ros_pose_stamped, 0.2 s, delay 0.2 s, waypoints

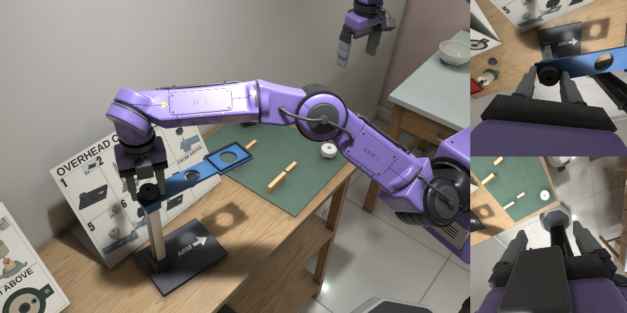R 488 36 385, 0 0 -100, 0 -100 0, 94. L 429 684 306, 0 0 -100, -27 -96 0, 48. Camera -206 884 1024, 60 -40 -70, -55 -83 0
right_pose: {position: {x: 0.4881, y: 0.0365, z: 0.3847}, orientation: {x: 1.000, y: 0.000, z: 0.000, w: 0.000}}
right_gripper: {position: 0.0940}
left_pose: {position: {x: 0.4290, y: 0.6835, z: 0.3061}, orientation: {x: -0.991, y: 0.137, z: 0.001, w: 0.001}}
left_gripper: {position: 0.0480}

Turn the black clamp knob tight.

right_pose: {position: {x: 0.4880, y: 0.0363, z: 0.3847}, orientation: {x: 1.000, y: -0.004, z: 0.000, w: 0.000}}
left_pose: {position: {x: 0.4295, y: 0.6836, z: 0.3056}, orientation: {x: -0.991, y: 0.131, z: 0.002, w: -0.001}}
left_gripper: {position: 0.0064}
